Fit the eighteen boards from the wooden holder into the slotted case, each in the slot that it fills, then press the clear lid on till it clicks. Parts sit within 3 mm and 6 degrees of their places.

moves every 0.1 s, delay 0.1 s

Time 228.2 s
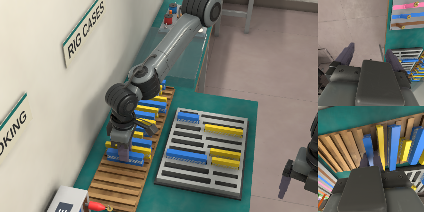C541 R481731458500600500523500597017e536644522 L583687382500600500412500548094e633643456

R504472501
R514476502
R530485505
R541494507
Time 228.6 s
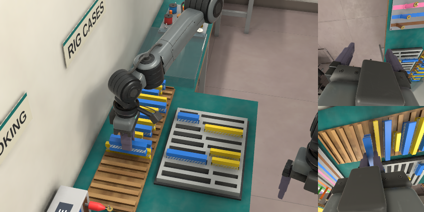C541 R488721460500600500523500597017e540644529 L583687382500600500412500548094e633643456

R543499508
R541500507
R541500507
R541500508
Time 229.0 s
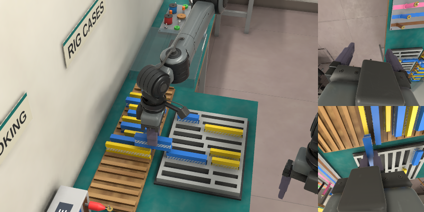C541 R506721463500600500523500597017e545642540 L583687382500600500412500548094e633643456

R541500508e501495523
R540503507
R535508506
R526514504
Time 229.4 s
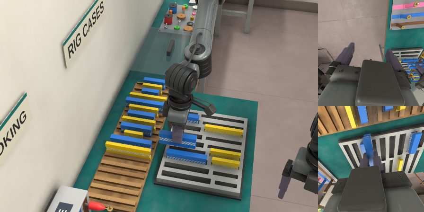C541 R523722466500600500523500597017e546641547 L583687382500600500412500548094e633643456

R514518502
R505515501
R501507500
hold
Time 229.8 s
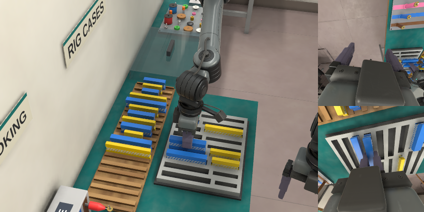C541 R527728466500600500523500597017e548640546 L583687382500600500412500548094e633643456

R499500500
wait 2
R500502500
R500504499
R500507499
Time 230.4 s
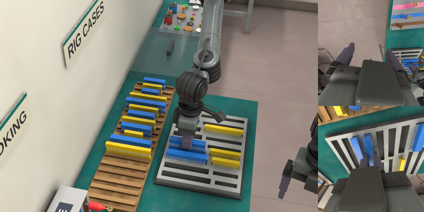C541 R527729466500600500523500597017e549641546 L583687382500600500412500548094e633643456

R500510500
R500510500
R500509500500500500510
R500505500500500500507
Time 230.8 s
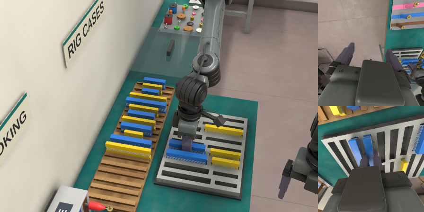C541 R527733466500600500523500597017e550641544 L583687382500600500412500548094e633643456

hold
hold
hold
R500500500
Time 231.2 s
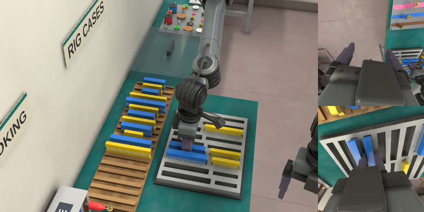C541 R527734466500600500523500597024e550641544 L583687382500600500412500548094e633643456

R500498500
R500489500
R498480500500500500494
R490475501
R480475500
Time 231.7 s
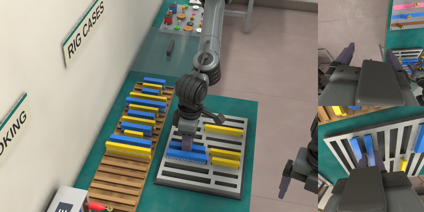C541 R526728466500600500523500597024e548640547 L583687382500600500412500548094e633643456

R465484499
R453495498
R449499498
R448500499
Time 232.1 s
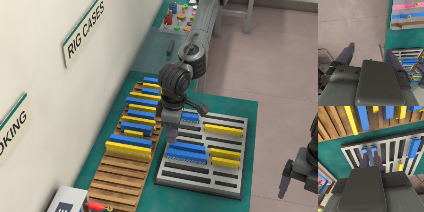C541 R510722466500600500523500597018e547642542 L583687382500600500412500548094e633643456

R448500500
R450501499
R460510499
R473517500
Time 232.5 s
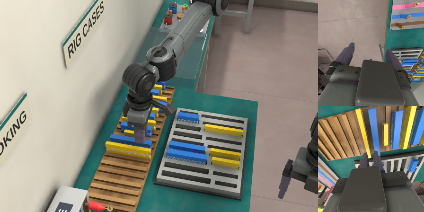C541 R488723466501600500523500597018e542644531 L583687382500600500412500548094e634643456

R487513500
hold
hold
hold
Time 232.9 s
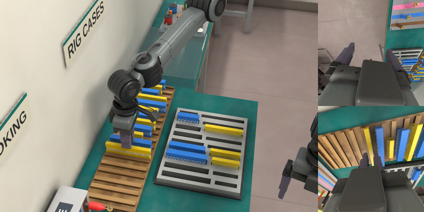C541 R483727466500600500523500597018e541644529 L583687382500600500412500548094e634643456

R500509501
R500517501
R500516500
R500511500
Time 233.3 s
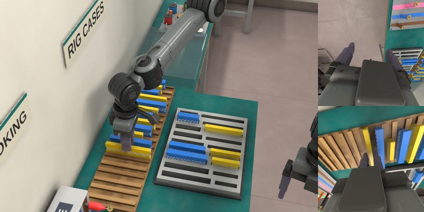C541 R483732466500600500523500597018e540644527 L583687382500600500412500548094e633643456

R500506500
hold
hold
R500499499500500500482
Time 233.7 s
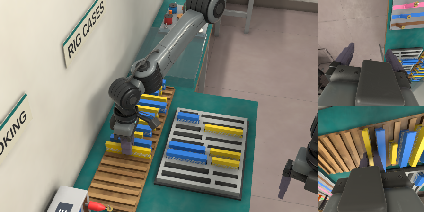C541 R483734466500600500523500597018e540644526 L583687382500600500412500548094e633643456

hold
R500500500
hold
hold
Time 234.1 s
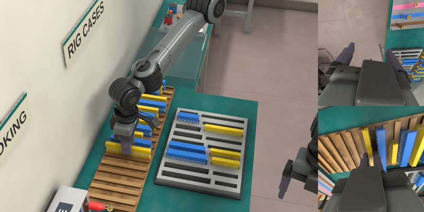C541 R483734466500600500523500597011e540644526 L583687382500600500412500548094e633643456

hold
R500499500
R500491500
R500481500
R503474501
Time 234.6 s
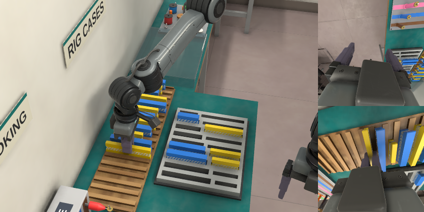C541 R483731466500600500523500597011e540644528 L583687382500600500412500548094e633643456

R508472504
R520480510
R533490517500500500500
R541497521
